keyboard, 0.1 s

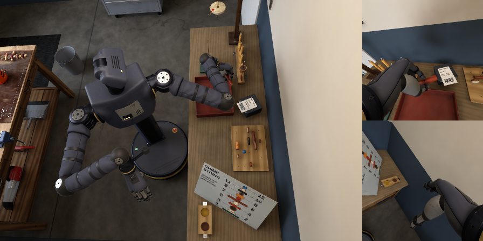R -302 1161 173, 0 100 0, 43 0 -90, 96, tips 15 -12 123, 21 106 124, 4 106 125, -13 107 122, -28 104 102. L 140 1379 843, 20 91 -37, -88 0 -47, 5, tips 16 -32 124, 16 -59 126, 7 -45 66, -10 -42 59, -22 -41 53. Camera 2424, -11 92 38, 99 12 0

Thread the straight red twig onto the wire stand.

L> a8 r9 w21 q2 x5
